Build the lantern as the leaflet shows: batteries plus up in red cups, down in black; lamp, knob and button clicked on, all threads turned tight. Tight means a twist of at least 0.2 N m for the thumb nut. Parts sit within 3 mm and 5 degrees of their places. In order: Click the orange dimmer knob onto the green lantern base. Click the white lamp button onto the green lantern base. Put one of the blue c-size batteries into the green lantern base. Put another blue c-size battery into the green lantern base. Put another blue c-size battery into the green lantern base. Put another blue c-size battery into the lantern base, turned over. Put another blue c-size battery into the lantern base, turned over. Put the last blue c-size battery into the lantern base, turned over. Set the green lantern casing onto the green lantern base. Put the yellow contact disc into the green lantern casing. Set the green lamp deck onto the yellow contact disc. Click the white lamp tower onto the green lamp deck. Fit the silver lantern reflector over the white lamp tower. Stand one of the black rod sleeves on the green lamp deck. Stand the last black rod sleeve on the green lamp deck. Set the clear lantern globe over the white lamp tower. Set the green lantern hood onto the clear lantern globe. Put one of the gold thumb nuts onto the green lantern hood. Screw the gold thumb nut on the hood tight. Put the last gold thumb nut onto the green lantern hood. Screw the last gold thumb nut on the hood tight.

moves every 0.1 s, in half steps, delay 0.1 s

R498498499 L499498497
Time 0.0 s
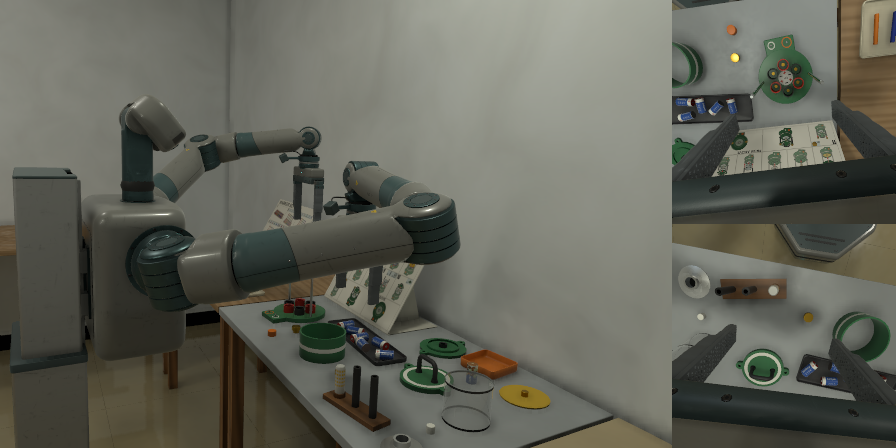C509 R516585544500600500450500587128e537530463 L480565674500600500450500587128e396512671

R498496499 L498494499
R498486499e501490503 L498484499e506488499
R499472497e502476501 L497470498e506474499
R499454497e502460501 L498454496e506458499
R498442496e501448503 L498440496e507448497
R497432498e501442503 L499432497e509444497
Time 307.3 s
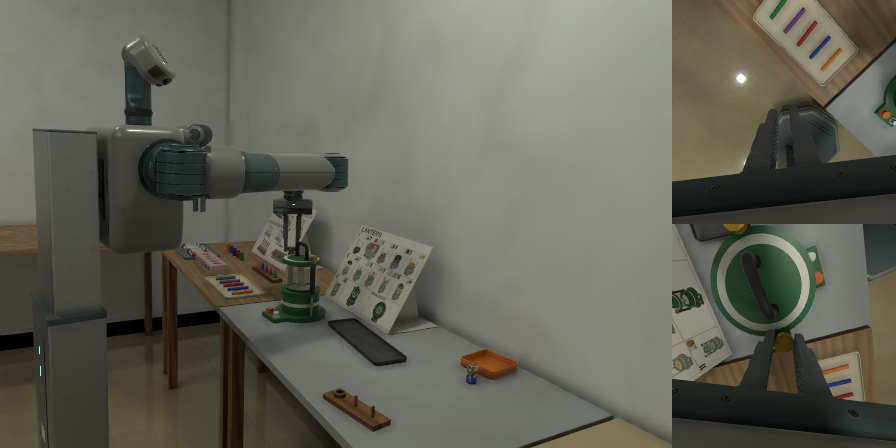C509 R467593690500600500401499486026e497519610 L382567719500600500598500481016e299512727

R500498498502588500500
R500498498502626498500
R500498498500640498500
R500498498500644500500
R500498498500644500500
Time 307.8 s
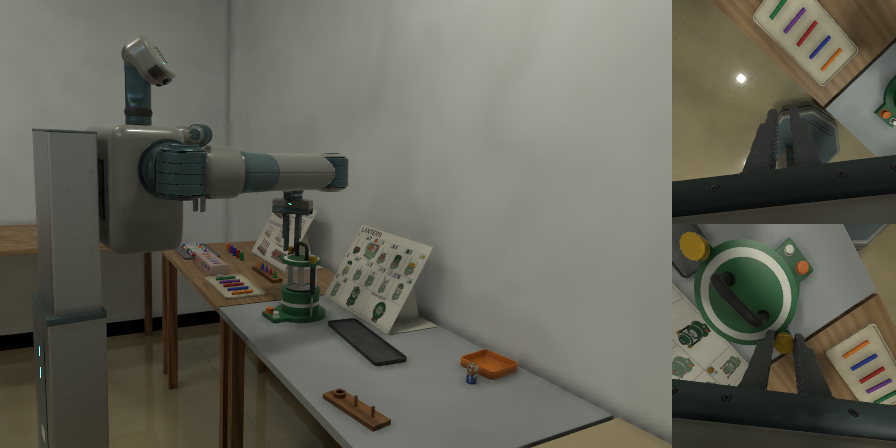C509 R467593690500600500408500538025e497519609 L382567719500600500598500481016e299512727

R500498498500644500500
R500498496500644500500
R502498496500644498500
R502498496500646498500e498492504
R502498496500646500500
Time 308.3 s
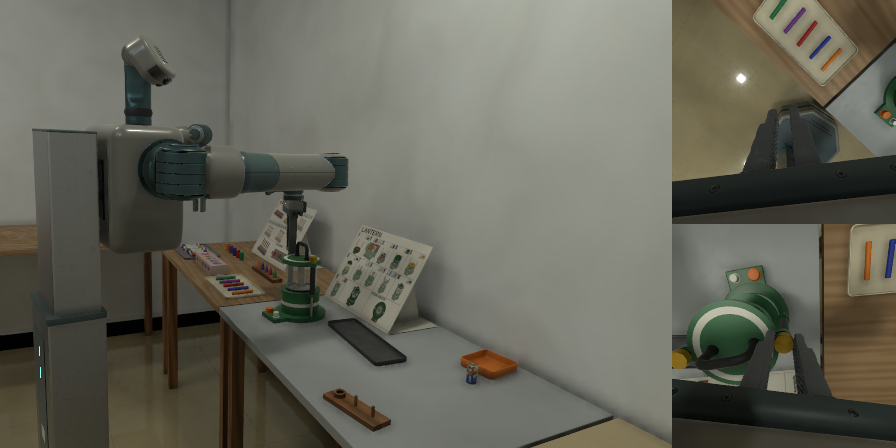C509 R467593690500600500485500599025e497519609 L382567719500600500598500481016e299512728

R502498496500646500500
R500498496500644500500
R500498494500644500500
R500498494500644500500
R500498494500644500500
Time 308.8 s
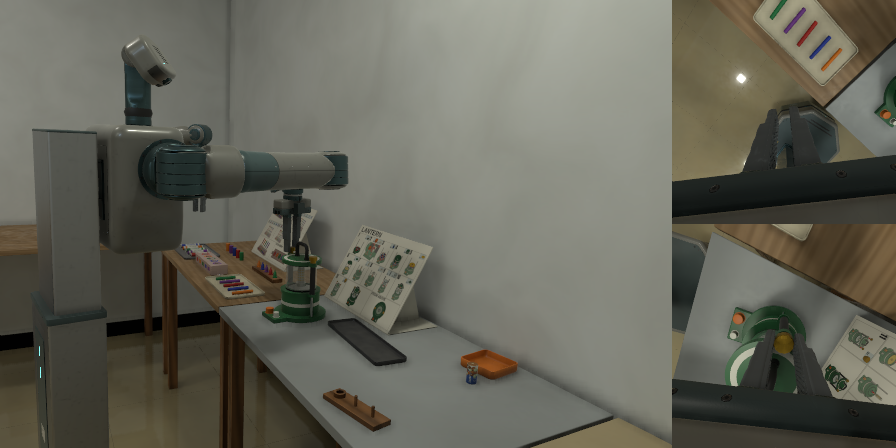C509 R467593690500600500577500563025e497518610 L382567719500600500598500481016e299513728

R500498494500644500500
R500498494498644500500
R500498494498646500500
R500498494500646500500
R498498494500646500500
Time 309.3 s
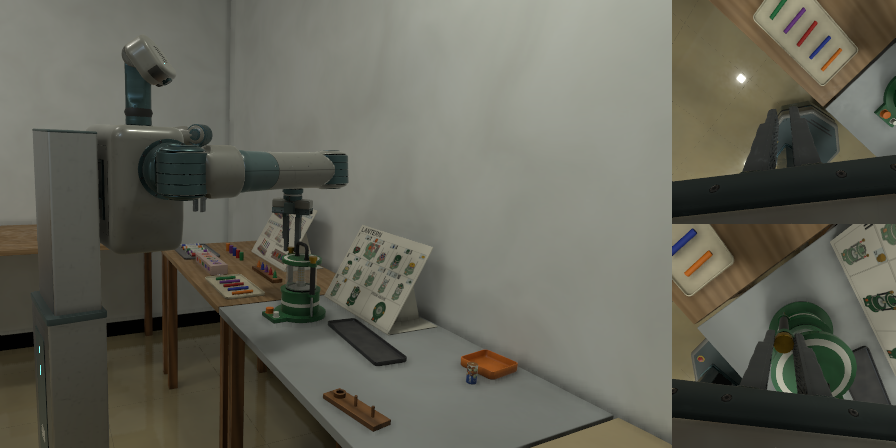C509 R467593690500600500594500466025e496518610 L382567719500600500598500481016e299513728

R498498494500644500500
R498498494500644500500
R498498494500644500500
R498498494500644500500
R498498496500644500500e496490502
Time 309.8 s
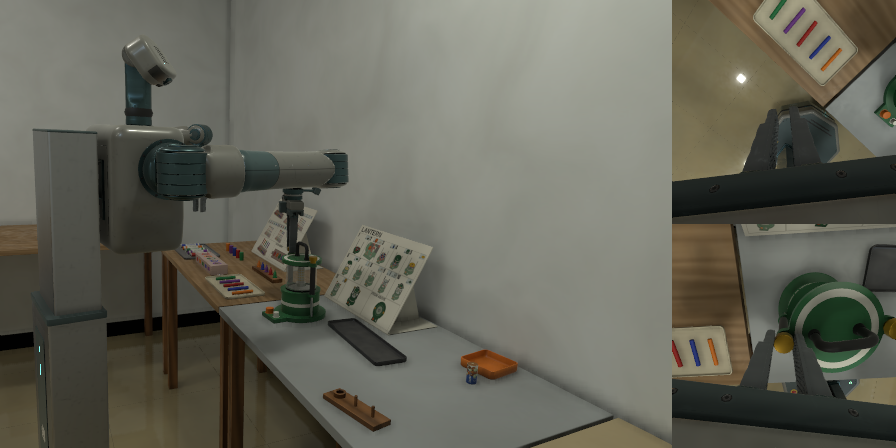C509 R467593690500600500519500402025e496517610 L382567719500600500598500481016e299513728

R498498496500644500500
R498498496500638500500
R498498496500600500500
hold
hold
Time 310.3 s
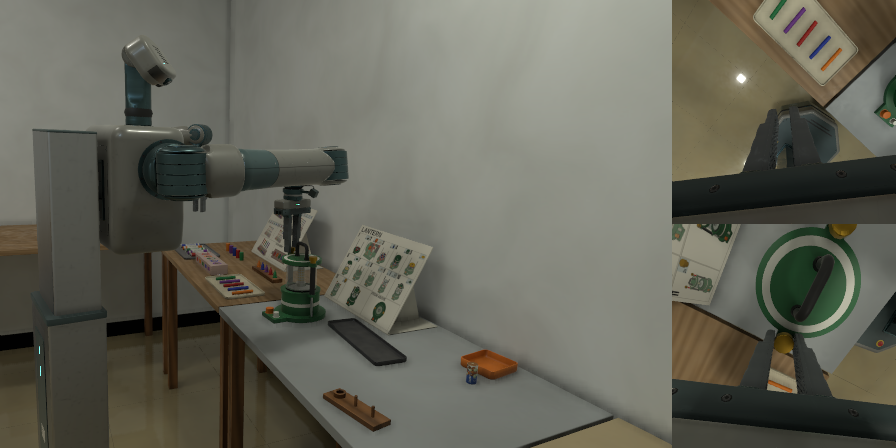C509 R467593690500600500429500429025e496515610 L382567719500600500598500481016e299513727

hold
hold
hold
R498496498502498500510
R498496498502490500500
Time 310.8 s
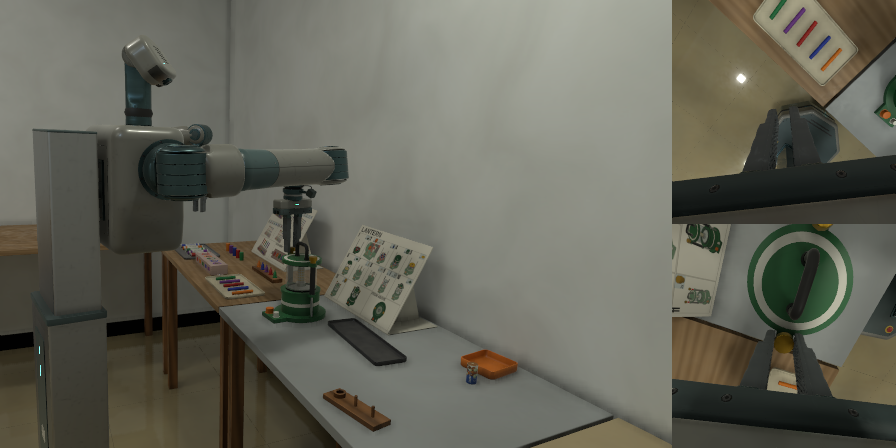C509 R467593690500600499424500435028e496515610 L382567719500600500598500481016e299513727

R498496498502452500500
R500498496500408500500
R500498496500374500500
R500498496500360500500
R498498498500356500500
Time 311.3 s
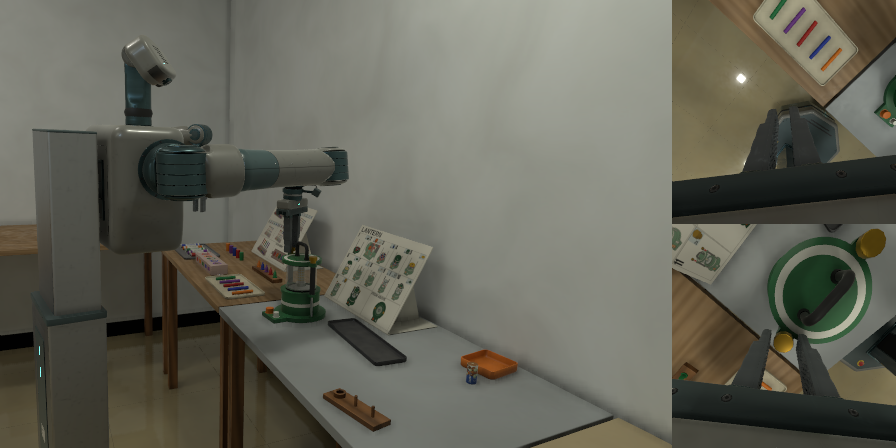C509 R467593690500600500465500406035e496515610 L382567719500600500598500481016e299513728

R498498498500356500500
R498498498500356500500
R500498496500356500500
R500498496500356500500
R500498496500356500500
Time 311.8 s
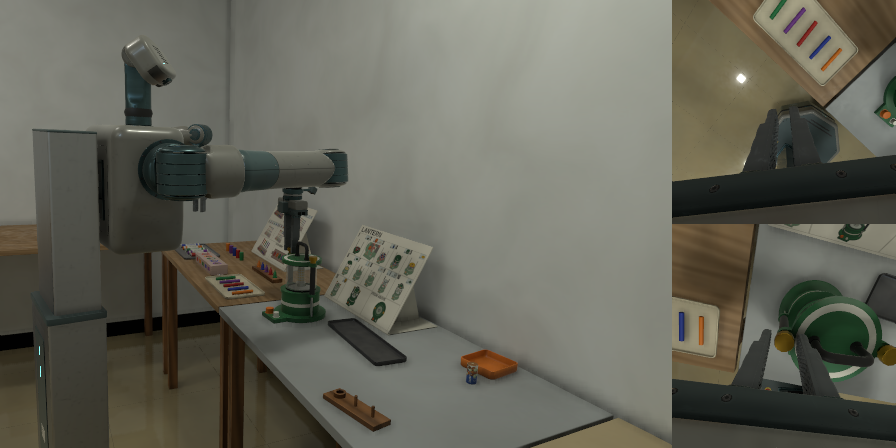C509 R467593690500600499562500422035e496517610 L382567719500600500598500481016e299513728

R500498496500356500500
R500498498500356500500
R500496498500354500500
R500496498500354502500
R500498496500356502500
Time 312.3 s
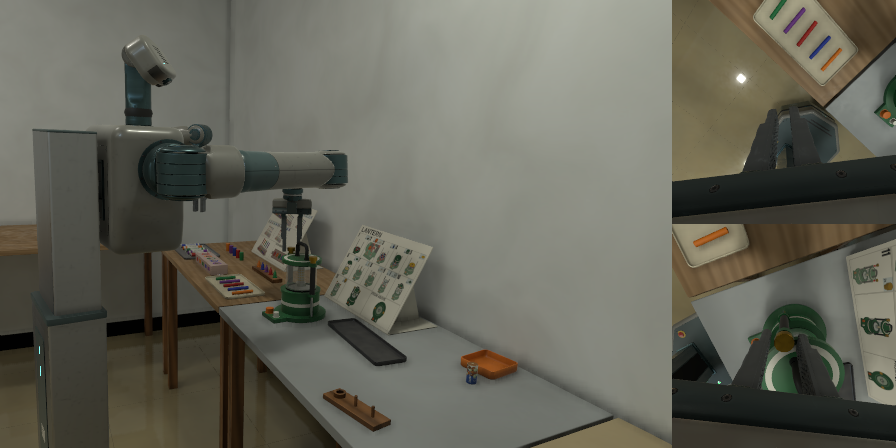C509 R467593690500600499599500514035e496517610 L382567719500600500598500481016e299513728

R500498496500356500500
R498498496500356500500
R498498498500356500500
R498498498500356500500
R500498498500356500500
